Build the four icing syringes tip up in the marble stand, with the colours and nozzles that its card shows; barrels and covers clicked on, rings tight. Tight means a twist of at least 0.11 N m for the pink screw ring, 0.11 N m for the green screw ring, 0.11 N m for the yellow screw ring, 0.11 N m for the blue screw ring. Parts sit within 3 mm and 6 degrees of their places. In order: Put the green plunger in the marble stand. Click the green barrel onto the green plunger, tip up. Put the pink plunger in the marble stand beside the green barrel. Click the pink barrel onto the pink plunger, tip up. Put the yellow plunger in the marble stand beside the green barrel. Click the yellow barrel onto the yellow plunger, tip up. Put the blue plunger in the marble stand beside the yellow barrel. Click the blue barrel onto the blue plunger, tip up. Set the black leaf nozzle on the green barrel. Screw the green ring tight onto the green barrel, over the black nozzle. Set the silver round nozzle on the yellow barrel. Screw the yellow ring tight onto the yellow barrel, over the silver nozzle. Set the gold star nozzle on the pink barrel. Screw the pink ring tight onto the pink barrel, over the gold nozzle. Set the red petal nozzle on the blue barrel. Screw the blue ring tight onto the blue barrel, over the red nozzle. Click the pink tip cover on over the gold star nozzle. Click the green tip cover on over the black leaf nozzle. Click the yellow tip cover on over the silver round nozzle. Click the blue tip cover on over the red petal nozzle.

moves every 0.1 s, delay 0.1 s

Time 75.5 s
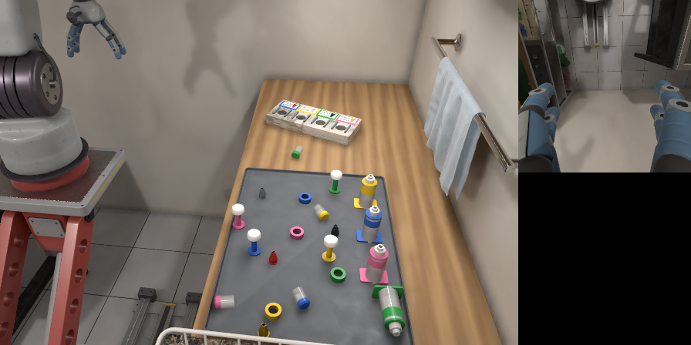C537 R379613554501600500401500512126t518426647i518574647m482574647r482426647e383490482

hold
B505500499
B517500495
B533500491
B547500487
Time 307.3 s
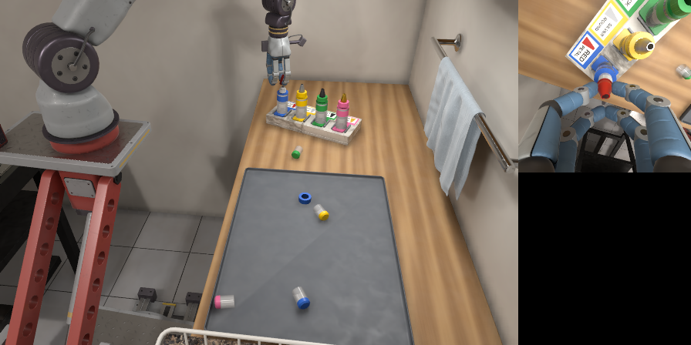C537 R515645570500600500526500403014t519486646i518516646m482506645r482495645e460522524

hold
R500504499
R500508499
R500509500
R500507500
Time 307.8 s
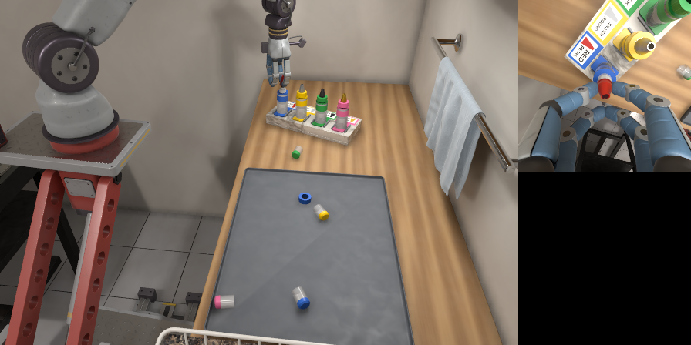C537 R515647570500600500526500403014t519486646i518516646m482506645r482495645e460523524

R500506500
R500505500
R500503500
hold
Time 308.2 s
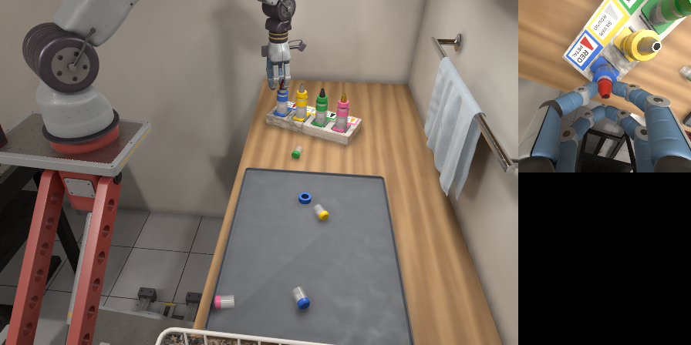C537 R515650570500600500526500403014t519486646i518516646m482506645r482495645e461525525

hold
Rt500509497i500488496m500489495r500511495
Rt500503499i500496499m500496499r500504499
Rt500499500i500501500m500501500r500499500
hold
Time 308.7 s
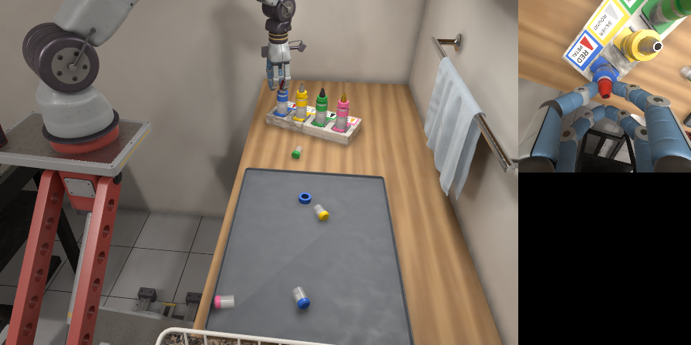C537 R515650570500600500526500403014t519486646i518516646m482506646r482495646e461525525

Rt500499499m500501499r500499499
Rt500499500i500500499
Rt500497500i500503500m500503500r500497500
Rt500493500i500507500m500509501r500491501
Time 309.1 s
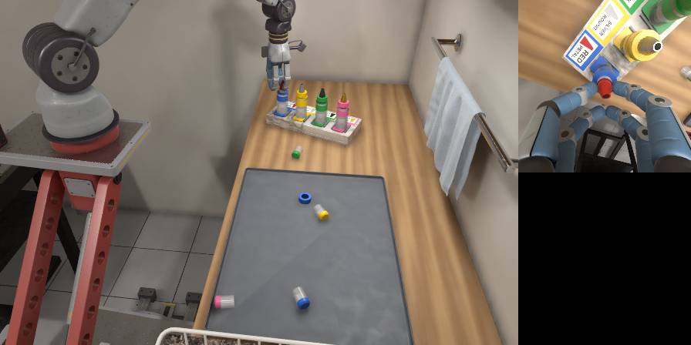C537 R515650570500600500526500403018t519484646i518517646m482508645r482493645e461525525

R500494500t500490500i500510500m500515501r500484501
R500485500t500489500i500511500m500517501r500482501
R500469499i500508500m500513500r500486500
R501455496t500497500i500504500m500508500r500492500
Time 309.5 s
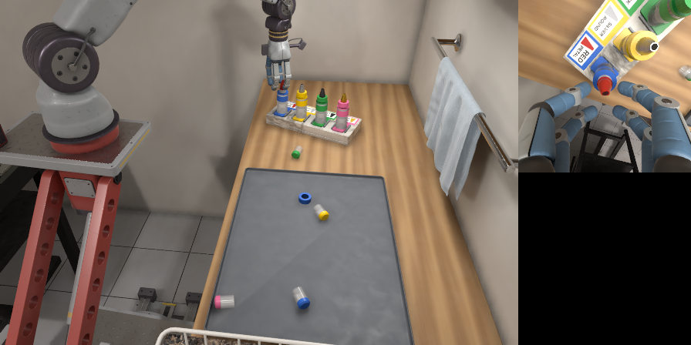C537 R515647570500600500526500403037t519474646i518527646m482521646r482479646e460523524

R503450482500496500500i500501500
R506459465500491501500i500499500
R507482450500485501500
R509507442499480500500
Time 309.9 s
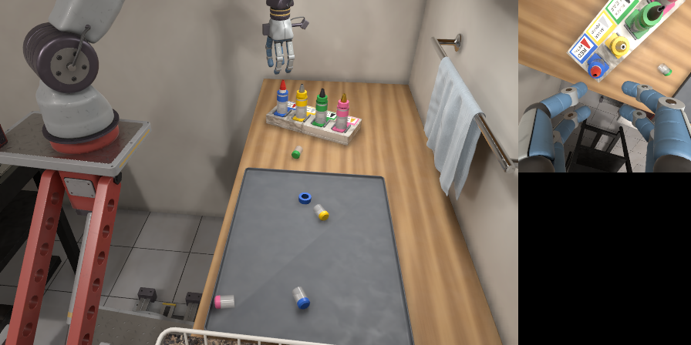C537 R516629563500600500532500405044t519470646i518530646m482529646r482471646e455512515

R509523440499476500500
R509528440500473500500
R508530441500471500500
R509530441500470500500
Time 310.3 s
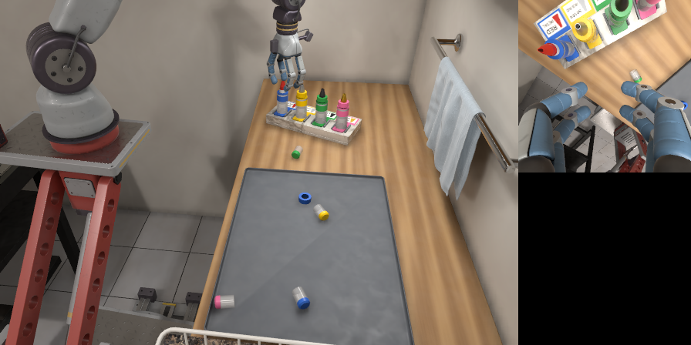C537 R520635538500600500561500421043t519470646i518530646m482529646r482471646e459509504

R509529441499469500500
R509529441499468499500
R508529442500468499500
R508529442500468500500
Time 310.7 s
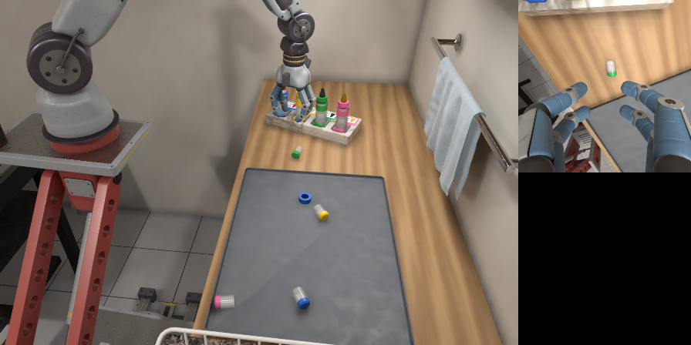C537 R524648514500600500589500454043t519470646i518530646m482529646r482471646e467513494

R508529442499469500500
R509529441499470500500
R509529441500471500500
R508530441500473499500
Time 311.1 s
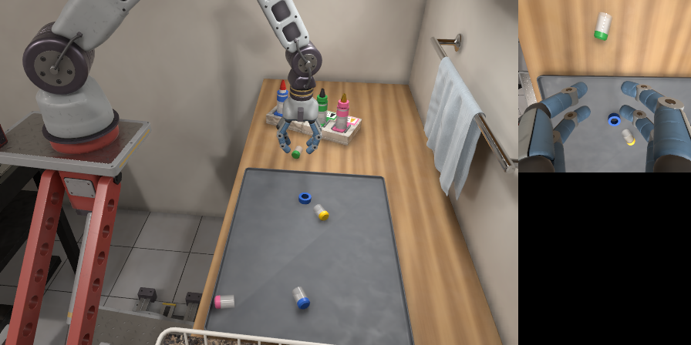C537 R527660489500600500600500497043t519470646i518530646m482529646r482471646e476519481

R508528445500476499500
R508525449499480500500
R505519462499486500500
R503512476499492499500
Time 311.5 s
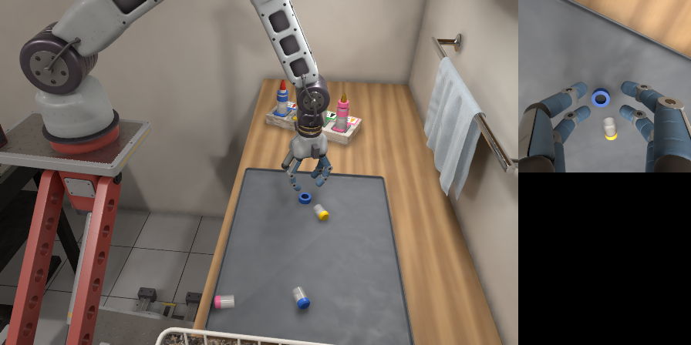C537 R531671466500600500595500531043t519470646i518530646m482529646r482471646e483528467

R501505489
R501502496500499500500
hold
hold
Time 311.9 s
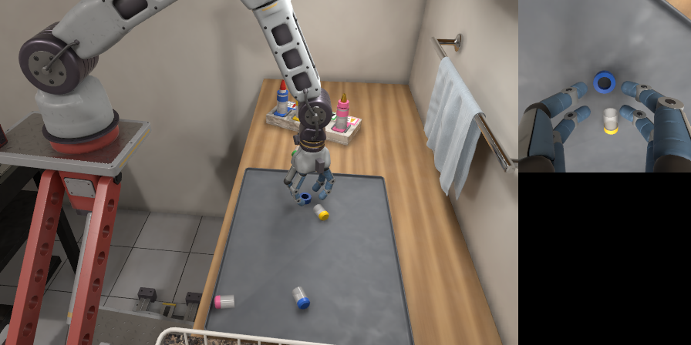C537 R532675460500600500592500539043t519470646i518530646m482529646r482471646e485531462

R500505501
R500511501
R500513500
R500512500
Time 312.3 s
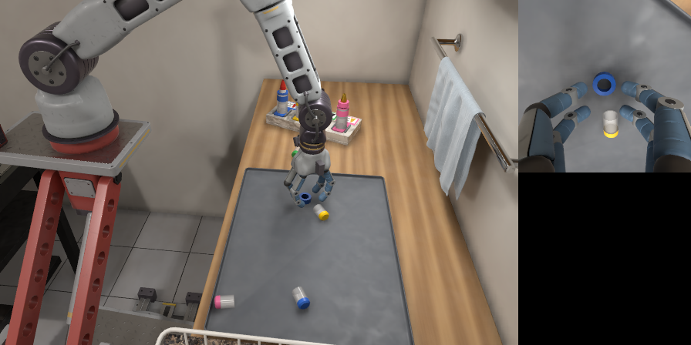C537 R532677460500600500592500539043t519470646i518530646m482529646r482471646e486532462

R500507500
hold
hold
hold
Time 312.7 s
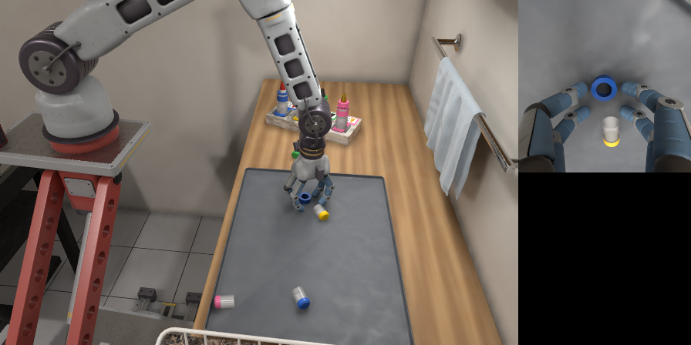C537 R532680460500600500592500538043t519470646i518530646m482529646r482471646e487535462

Rt500501500i500499500m500499500r500501500
Rt500504500i500495500m500496500r500505500
Rt500504500
Rt500504500i500496500m500496500r500505500
Rt500504500i500496500m500496500r500505500
Rt500504500i500496500m500496500r500505500
